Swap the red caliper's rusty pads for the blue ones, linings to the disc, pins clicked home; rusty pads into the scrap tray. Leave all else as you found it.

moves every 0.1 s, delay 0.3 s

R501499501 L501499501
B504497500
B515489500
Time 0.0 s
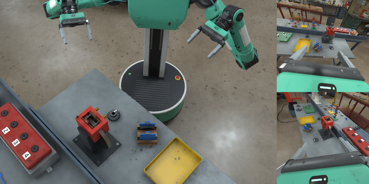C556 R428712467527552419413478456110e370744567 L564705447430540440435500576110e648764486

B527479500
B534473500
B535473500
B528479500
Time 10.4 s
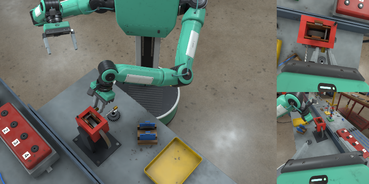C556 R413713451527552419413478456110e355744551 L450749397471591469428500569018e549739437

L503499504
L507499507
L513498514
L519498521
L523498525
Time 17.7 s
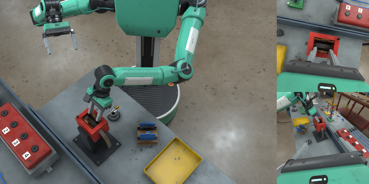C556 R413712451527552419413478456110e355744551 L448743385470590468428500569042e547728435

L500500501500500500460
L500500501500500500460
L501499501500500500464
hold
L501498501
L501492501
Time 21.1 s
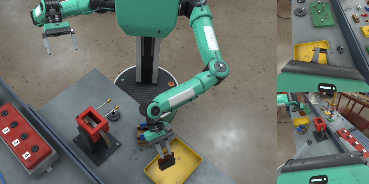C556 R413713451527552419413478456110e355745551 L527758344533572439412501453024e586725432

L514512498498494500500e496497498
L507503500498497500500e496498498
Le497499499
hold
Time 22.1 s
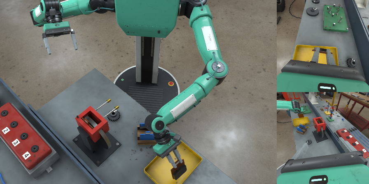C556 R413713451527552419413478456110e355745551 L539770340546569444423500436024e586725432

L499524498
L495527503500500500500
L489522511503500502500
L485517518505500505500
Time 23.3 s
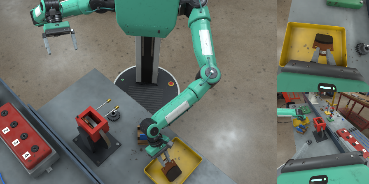C556 R413713451527552419413478456110e355744551 L528794349536582456423500437024e581737434

hold
hold
hold
L501499501501500500514
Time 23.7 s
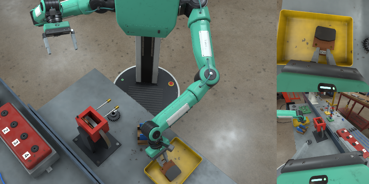C556 R413713451527552419413478456110e355744551 L527800351531587462423500437024e580740435

hold
hold
hold
L501496501
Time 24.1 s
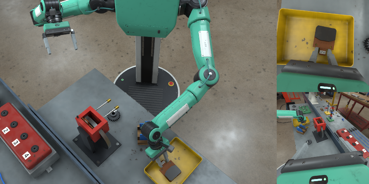C556 R413713451527552419413478456110e355744551 L527801352530588464423501436038e580740435

L501490501
L501482501
L500475501500501501500
L494470503500505501500
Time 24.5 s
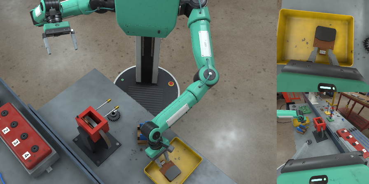C556 R413713451527552419413478456110e355745551 L527800352530588464423501437038e579740435

L487465505500510500500
L480463508500514500500
L476462509500516501500
L474462510500517501500
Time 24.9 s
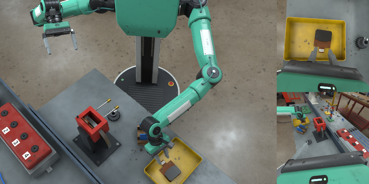C556 R413713451527552419413478456110e355745551 L525789352528588462419500441038e582736433

L472462511500518500500
L470464512500518500500
L467464512500518501500
L466464513501518501500
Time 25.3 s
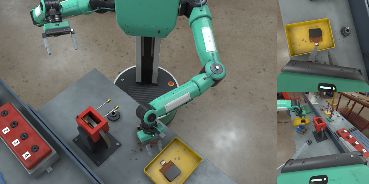C556 R413713451527552419413478456110e355745551 L514772356518588457407500462038e584728432

L465465513501518500500
L463466514500518500503
L462466515500518501500
L462467514500518501500
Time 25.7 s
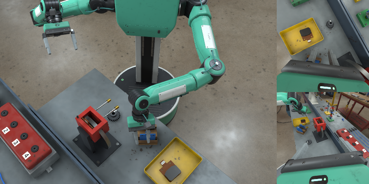C556 R413713451527552419413478457110e355744551 L499757362506589454401501489038e581721431

L462470514500518501500
L460472514500518501500
L460477513500518500500
L459482513500518500500
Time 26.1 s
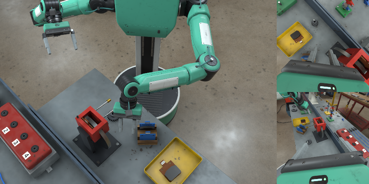C556 R413713451527552419413478457110e355744551 L483743368493589454401501517041e573714430

L459488512500518501500
L459494510500518501500
L460502509500517501500
L462507508500516501500
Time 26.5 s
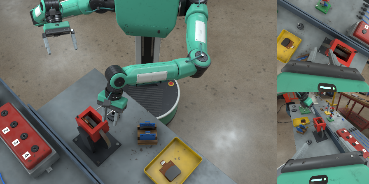C556 R413713451527552419413478457110e355744551 L467735374483589458408501540041e562709430

L466511506500514500500
L475513503500510500500
L487515500
L496513498499501501500
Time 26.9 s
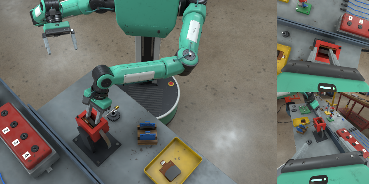C556 R413713451527552419413478457110e355744551 L447736378471589465423500564041e549708432

L499508499
L501503500
hold
L501499501
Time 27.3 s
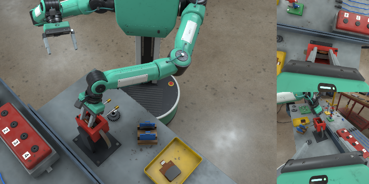C556 R413713451527552419413478456110e355744551 L441742378469589467428500569041e542711434

hold
hold
L501500503
L501501504501501500460
hold
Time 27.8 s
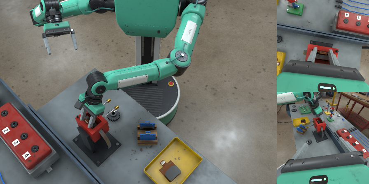C556 R413713451527552419413478456110e355744551 L440743377469589467428500569041e542712434

L501499502500500500500
hold
L501498502
L501493501
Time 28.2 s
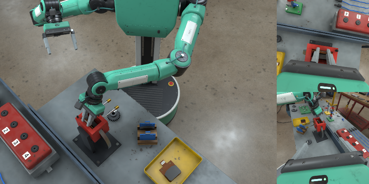C556 R413713451527552419413478456110e355744551 L440744378469589468428500570024e542712434

L501485501
L501471502
L502461502
L502457502
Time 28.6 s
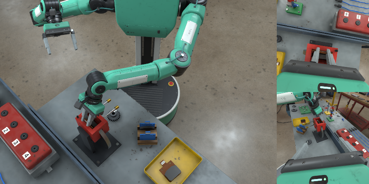C556 R413713451527553419413478456110e355744551 L440742378469589468428500570024e542712434

L503460501
L508468499499498501500
L517477497499495501500
L532486494498490501500
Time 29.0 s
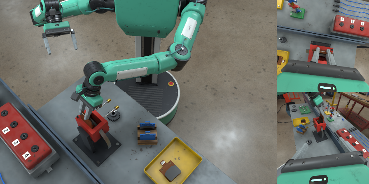C556 R413712451527552419413478456110e355744551 L441727378469590468428500570024e540703435

L546491491498486501500e537504491
L553497490497483502500
L553500490497483502500
L554504490497482501500
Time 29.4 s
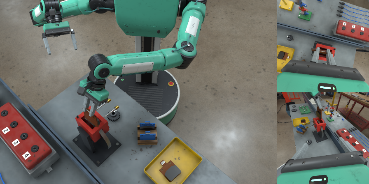C556 R412713451527552419413478456110e355744551 L450719376472588462421501561024e546698434

L554508490497482501500
L552514490497482501500
L551518489497482500500
L549522490497482500500
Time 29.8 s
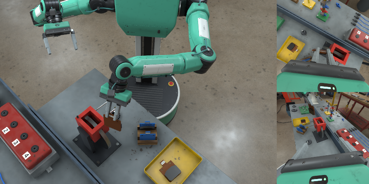C556 R413713451527552419413478456110e355744551 L473720370481585452408501538024e566701430

L547525491497483500500
L546528491497483500500
L545530492497483500500
L543529493497483499500
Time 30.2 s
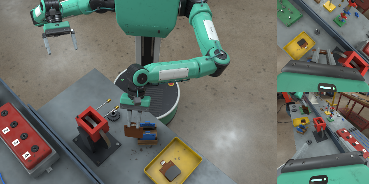C556 R413713451527552419413478456110e355744551 L494729364494583444401500512024e581706430

L543530493497483499500
L542529494497484499500
L543528495497484499500
L542527495497484498500
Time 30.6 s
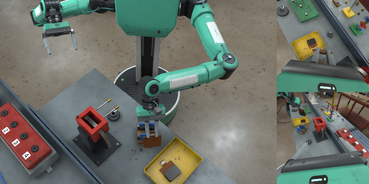C556 R413713451527552419413478456110e355745551 L513743360509580440401501486024e592713432

L541526496497484498500
L540526496497485499500
L539525496497485499500
L537523497498485498500
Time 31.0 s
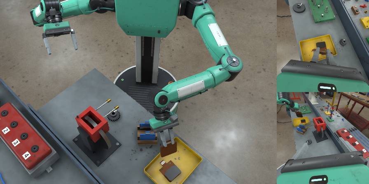C556 R413712451527552419413478456110e355745551 L531755356524577441407501463024e600720434

L533520498498487498500
L525515500498491499500
L517509500498494500500
L508503501499497500500
